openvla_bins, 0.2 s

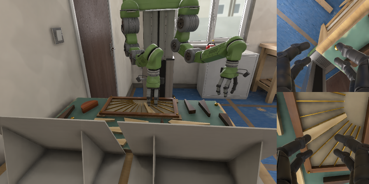R 81 50 836, 4 91 41, 21 -41 89, 47, tips 19 -31 147, 18 32 146, -18 31 147, -18 -31 147. L 494 0 873, 3 91 40, -82 26 -51, 53, tips 18 35 146, 18 -34 146, -18 -34 146, -18 34 147. Base. Camera 472, -4 -91 -41

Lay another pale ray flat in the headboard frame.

129 127 129 128 128 128 96 128 128 128 128 128 128 128 128 128 128 128 128 129 127 129 128 128 128 108 128 128 128 128 128 128 128 128 128 128 128 128 146 113 128
